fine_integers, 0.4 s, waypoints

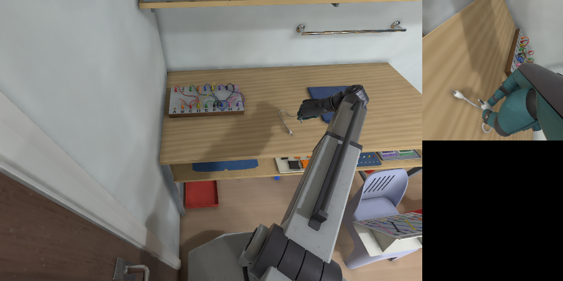R 626 -310 930, 40 -10 -91, 15 99 -4, 0, tips 15 41 122, 16 63 122, 7 33 73, -8 29 66, -17 31 59. Base. Head -5 53. Camera 27 164 1606, 60 -5 -80, -8 -100 0
62627,-31026,92968,2006,27139,-959,0,1504,4089,12177,1557,6346,12222,660,3292,7304,-781,2870,6635,-1715,3050,5898,0,0,0,-808,9291

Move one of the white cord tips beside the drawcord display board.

62275,-29781,100020,8184,26862,-983,0,1549,4616,11987,1672,5887,12131,656,3259,7241,-800,2875,6454,-1655,3059,5985,3,24,2,-814,9291
